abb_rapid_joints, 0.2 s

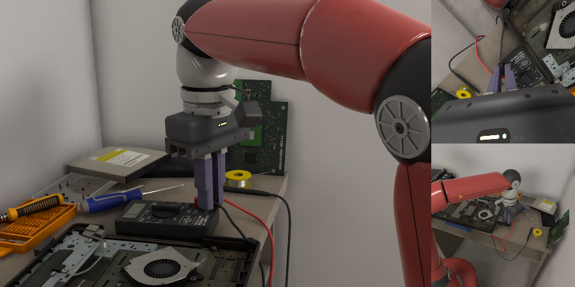R joints -83 8 -82 91 8 88 -18, 452 56 793, 0 0 -100, -32 95 0, 9. Torso joints 178. Camera -128 364 1081, 83 -46 -31, -49 -87 -2
MoveAbsJ [-82.6,7.7,-82.4,90.6,7.5,88.3,-18.4], vmax, fine, tool0;
g_MoveTo 9.3;
Set_torso [178.0];

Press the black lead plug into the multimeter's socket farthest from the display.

MoveAbsJ [-82.8,7.6,-82.5,90.7,7.5,88.1,-18.3], vmax, fine, tool0;
g_MoveTo 0.0;
